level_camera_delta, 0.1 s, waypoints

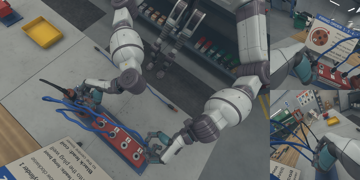R -185 536 121, -56 56 -61, -68 11 73, 0, tips 25 48 132, 29 67 135, 9 55 79. L 89 581 -47, -78 59 21, 23 -4 97, 6, tips 25 -39 133, 27 -75 135, 9 -56 78. Base. Camera 719, 8 94 33, 100 -8 0

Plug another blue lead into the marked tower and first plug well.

R500509500500500501501t501516491i502484491m500500500 L500500500498500500494t500495498i501505497m500500500 B500501500
